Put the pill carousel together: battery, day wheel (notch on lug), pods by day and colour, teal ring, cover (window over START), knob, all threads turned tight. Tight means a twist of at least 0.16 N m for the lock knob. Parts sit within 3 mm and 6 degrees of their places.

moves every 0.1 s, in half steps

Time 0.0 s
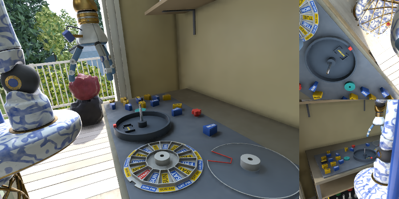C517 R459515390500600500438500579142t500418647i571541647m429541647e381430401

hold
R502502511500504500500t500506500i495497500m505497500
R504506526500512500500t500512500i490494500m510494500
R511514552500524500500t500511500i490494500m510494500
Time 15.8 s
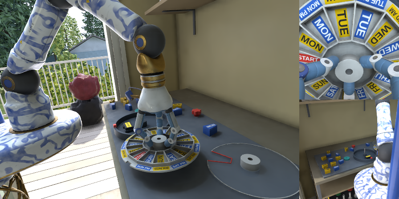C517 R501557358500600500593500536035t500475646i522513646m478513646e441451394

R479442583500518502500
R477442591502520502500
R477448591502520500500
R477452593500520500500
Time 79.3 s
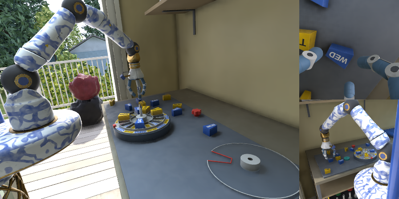C517 R479562495500600500476500597057t500448647i519511647m469518648e430455445

Rm510494499
Rm511494499
Rm508495499
hold
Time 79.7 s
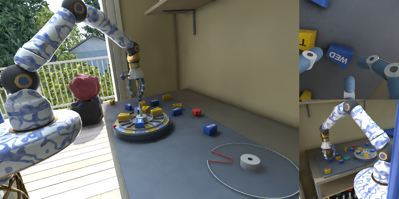C517 R479561495500600500476500597049t500448647i519511646m480512647e430455445

hold
R500510500
R500522500500498500500
R500528500
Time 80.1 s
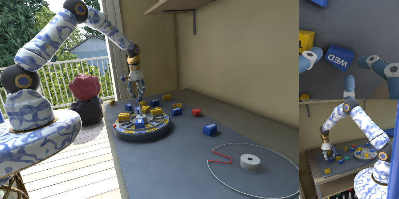C517 R479565495500600500476500597047t500448647i519511646m482510647e431456446

R500526498
R500514498
hold
hold
Rt500507500i493496500m506496500
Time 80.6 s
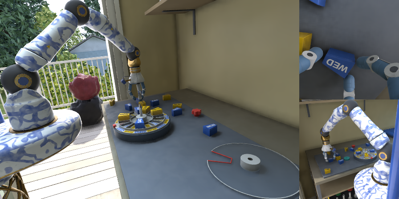C517 R479567494500600500476500597047t500448647i519511646m482510647e432457447

hold
hold
Rt500504500m504498499
R500500500t500506499i496497499m506497498
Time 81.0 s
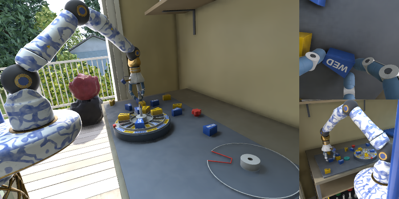C517 R479567494500600500476500597036t500453647i513508647m487508647e432457447

Rt500508499i495496499m507496498
Rt500510498i494495498m507495497
Rt500511498i495494498m505494497
Rt500512498i496494497m503493496
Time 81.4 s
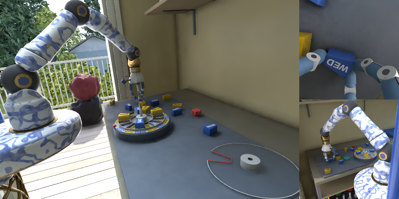C517 R479567494500600500476500597032t500454647i511508647m490508647e432457447

hold
hold
R500492500
R500482498
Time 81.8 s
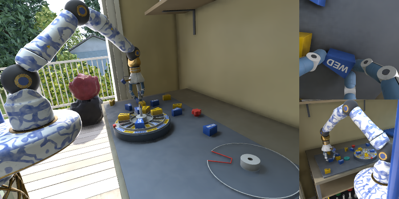C517 R479567494500600500476500597032t500454646i511507647m490508646e432457447

R504466484500506500500
R509452467500512500500
R518440440500522500500
R525436416500532500500
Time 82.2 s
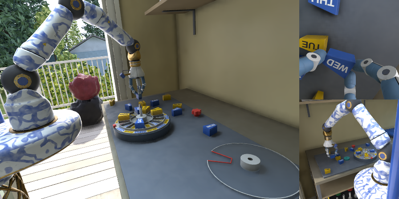C517 R481559489500600500482500598032t500454646i510507647m490508646e429451441

R529446400500536502500
R529462398500538502500
R532478396500540502500
R530490396500540502500
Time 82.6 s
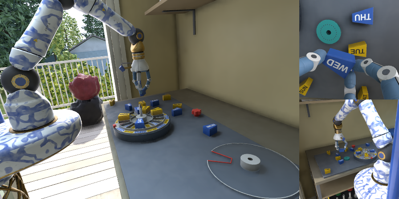C517 R489548465499600501515499599032t500454646i510507647m490508646e427444430

R530498396500538502500
R531500398500538502500
R531500398500538502500
R529500400500538500500
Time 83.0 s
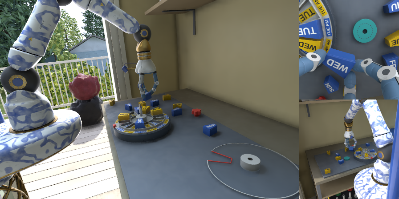C517 R495548445498600502540499592032t500454646i510507647m490508646e429443422

R524502411498534500500
R520506431500526500500
R514512458500516500500
R506514481
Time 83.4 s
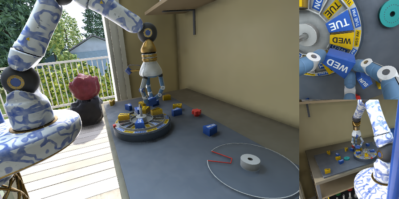C517 R500549426499600503561499580032t500454646i510507647m490508646e431444418

R501508496498502500500
R500502500
hold
hold
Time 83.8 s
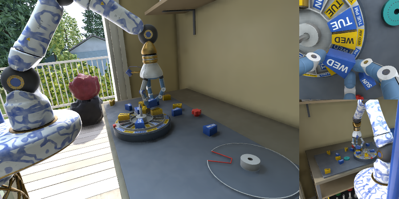C517 R501550426499600502561499579032t500454646i510507647m490508646e432444418

R500514502
R498526502500498500500
R500528500
R500526500
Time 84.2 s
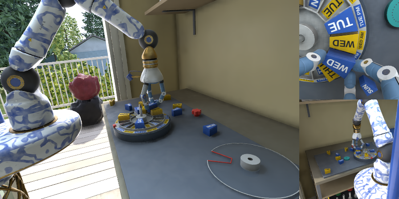C517 R501555426499600502561499579032t500454646i510507647m490508646e434446419

R498522500
R500514500
R500508500
R500506500
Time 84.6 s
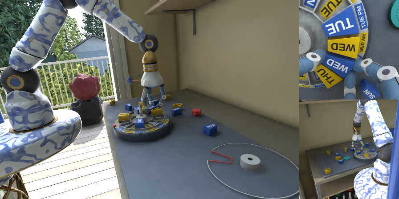C517 R500559426499600502561499579032t500454646i510507647m490508646e435447419

hold
hold
hold
Rt500488499i506504499m494504499
Rt500481499
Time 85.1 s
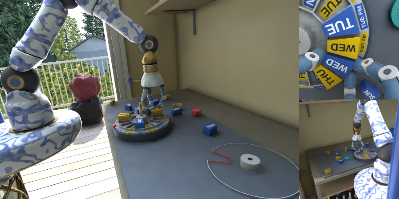C517 R500559426499600502561499579034t500452646i511508646m489508645e436447419

Rt500477498i506504499m494504499
Rt500496500i506503501m494503501
Rt500507501i503501501m497501501
Rt500516501i501500501m499500501
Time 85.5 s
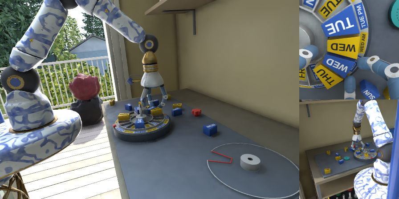C517 R500559426499600502561499579051t500444646i518512647m482512646e436447419

Rt500513500m500499501
Rt500503500i499499500
Rt500496500i500499500
hold
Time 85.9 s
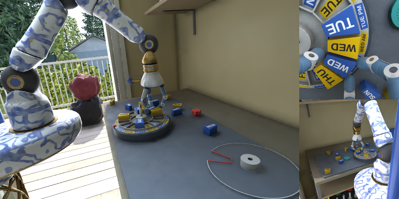C517 R500559426499600502561499579046t500449647i518511647m482511646e436447419

Rt500497500
hold
R500496500
R500478500
R497460503500498500500
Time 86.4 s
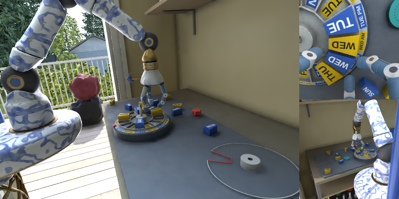C517 R500556426499600502560499580047t500448647i518511647m482511646e435446419

R495466515500490500500
R491482533500480502500
R482494560498464500500
R475498583498448500500
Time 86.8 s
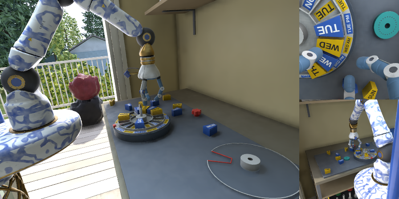C517 R497552436499600501542500591047t500448647i518511647m482511646e431444420

R470502596500440500500
R469506602500438500500
R469514602500438498500
R469522602500438498500
